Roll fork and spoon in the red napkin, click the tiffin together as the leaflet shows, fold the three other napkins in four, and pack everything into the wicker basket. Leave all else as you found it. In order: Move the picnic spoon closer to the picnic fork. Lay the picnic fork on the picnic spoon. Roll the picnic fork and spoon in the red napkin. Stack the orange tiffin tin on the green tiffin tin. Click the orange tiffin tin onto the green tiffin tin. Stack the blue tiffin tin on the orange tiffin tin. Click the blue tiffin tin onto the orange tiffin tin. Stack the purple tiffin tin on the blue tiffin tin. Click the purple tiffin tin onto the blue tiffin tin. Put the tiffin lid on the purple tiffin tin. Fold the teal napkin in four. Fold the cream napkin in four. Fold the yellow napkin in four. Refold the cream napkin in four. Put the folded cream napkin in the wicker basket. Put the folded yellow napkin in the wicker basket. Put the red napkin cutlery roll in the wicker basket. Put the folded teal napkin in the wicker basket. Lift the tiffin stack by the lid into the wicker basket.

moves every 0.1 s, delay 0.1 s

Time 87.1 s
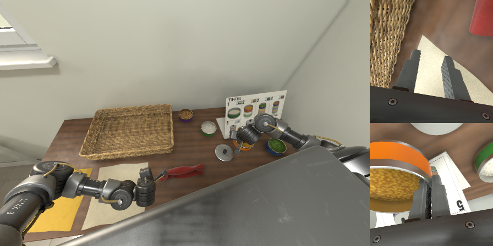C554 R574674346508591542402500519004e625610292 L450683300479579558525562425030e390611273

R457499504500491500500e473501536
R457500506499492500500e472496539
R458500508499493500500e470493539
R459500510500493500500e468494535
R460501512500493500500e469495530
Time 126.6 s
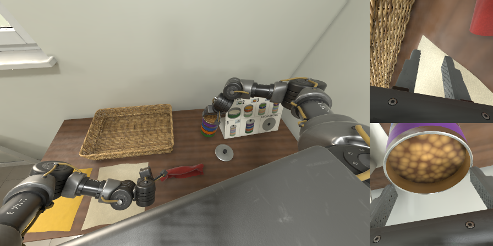C554 R543658381495591542401500490100e603577336 L450683300479579558525562425030e390611274

R500501500
R500504500
R500507499
R500507500
R500510499
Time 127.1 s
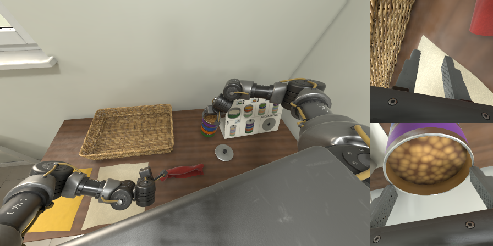C554 R543659382496590542401500490100e603578336 L450683300479579558526562426030e391611274

R500513499
R500516500
R500518500
R500519499
R500519499
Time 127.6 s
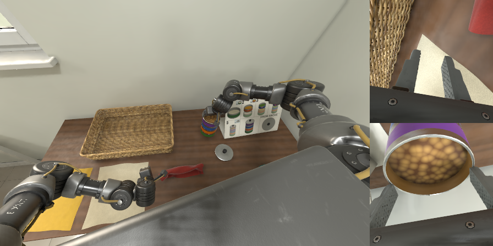C554 R543660383496590544401501490100e603579338 L450683301479579558526562426030e391611275

R500520499
R500521499
hold
R500522499
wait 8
R499500499
R499482499
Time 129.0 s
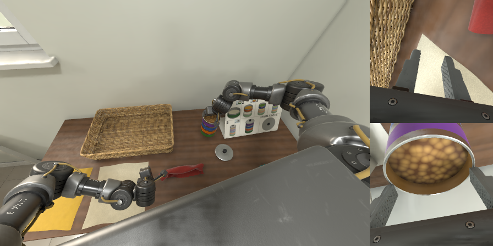C554 R543660383497589545401502490100e603579338 L450683301479579558526562426030e391611276

R500479502
hold
R500496497500500500500
hold
hold
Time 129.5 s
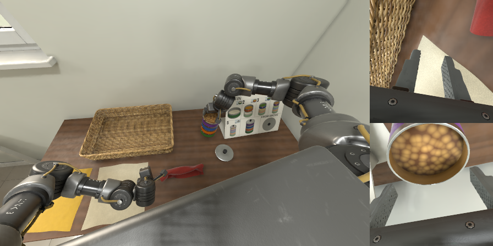C554 R543653381496591542401500490100e604576337 L450683300479579558526562425030e390611274

hold
hold
R499500499
R499500499
R499501500
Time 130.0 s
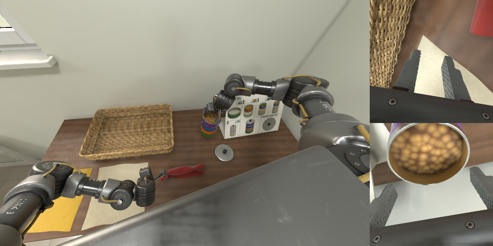C554 R543654381496591542401500489100e603576337 L450683300479579558525562425030e390611273

hold
hold
hold
R505499489500500500460
R510498478500500500460
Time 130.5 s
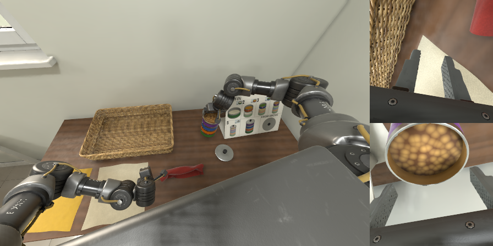C554 R543654381496591542401500489100e603576337 L450683300479579558525562425030e390611273

R515498468500499500460
R518499462500499500464
R520502460
R521506462
R520515465
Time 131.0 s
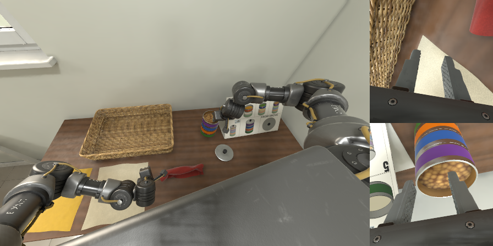C554 R550653365495591542401500489044e613575331 L450683300479579558525562425030e390611274

R517524469500500500500
R515530472e518511480
R514533475e517511479
R513536477e517513477
R512537478e515514477
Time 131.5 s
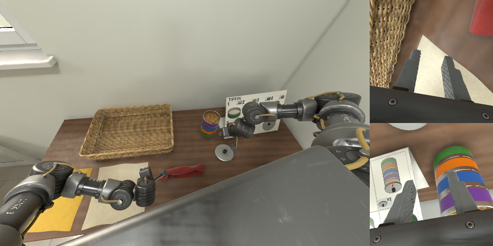C554 R560666348495591542401500489044e623580320 L450683300479579558525562425030e390611274

R511539480
R509538483
R506532488
R503524492
R500513497
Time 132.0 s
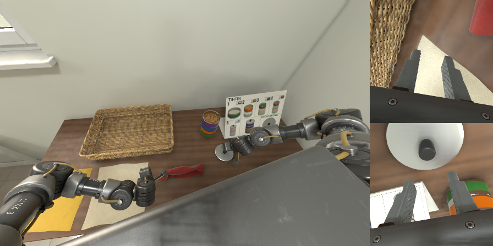C554 R565686338496591542401501489044e628589310 L450683300479579558525562425030e390611274

hold
hold
hold
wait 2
R500499499
hold
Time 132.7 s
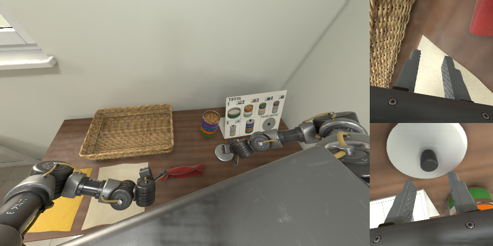C554 R565690337495591542401500489044e628591309 L450683300479579558525562425030e390611274

hold
hold
R499505500
R499512500
R499518499
R499519499
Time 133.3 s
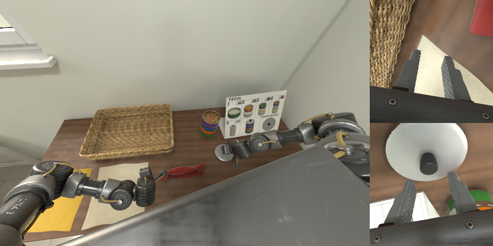C554 R565692337495591542401500489044e627592309 L450683300479579558525562425030e390611274

R499517499
R499512499
R499506499
R500502500
hold
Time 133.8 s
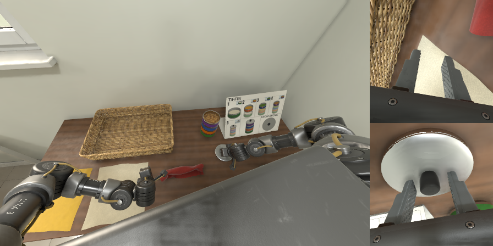C554 R565700337495591542401500489044e624597308 L450683300479579558525562425030e390611274

hold
R500500500500500500460
R500500500500500500460
R500500499500500500460
R500500499500500500470
hold
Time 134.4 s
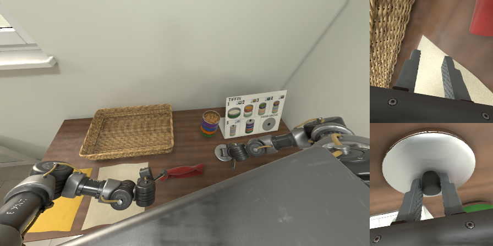C554 R565700337495591542401500489024e624597308 L450683300479579558525562425030e390611274

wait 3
R500489501
R500477501
R500467503
R498461504
R496459506
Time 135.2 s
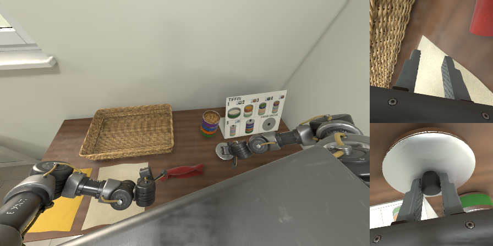C554 R565691337495591542401500489024e627592309 L450683300479579558525562425030e390611274

R495459508e500479514
R494460511e495480518
R493461514e492482521
R492463517
R490464520
